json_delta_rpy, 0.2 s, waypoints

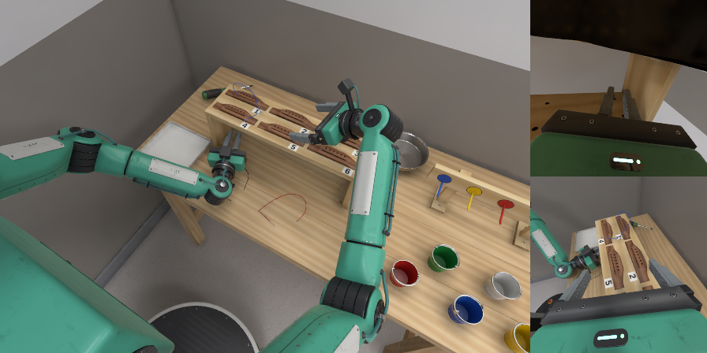R 714 -67 250, 12 84 -52, 99 -13 2, 110. L 690 170 82, 94 35 3, -35 94 0, 18. Camera 183 -281 871, 45 30 -84, 52 -86 -3

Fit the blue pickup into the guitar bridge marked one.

{"right": {"position": {"x": 0.1, "y": -0.2, "z": -0.2}, "rotation": {"roll": -0.1, "pitch": 0.0, "yaw": 0.0}}, "left": {"position": {"x": 27.9, "y": 10.5, "z": 21.1}, "rotation": {"roll": 1.4, "pitch": -3.0, "yaw": 0.0}}}
